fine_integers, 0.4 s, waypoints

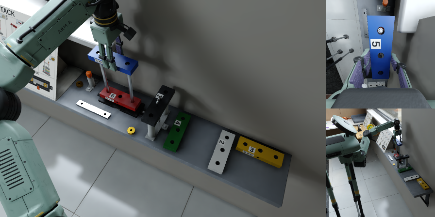R 761 131 256, 4 0 -100, 99 -14 4, 50. Base. Camera 262 -176 806, 54 15 -83, 30 -95 2
76113,13123,25621,23500,20446,482,4978,0,0,0

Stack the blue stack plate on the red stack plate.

76015,13065,25202,23508,20448,514,3907,-2,18,1
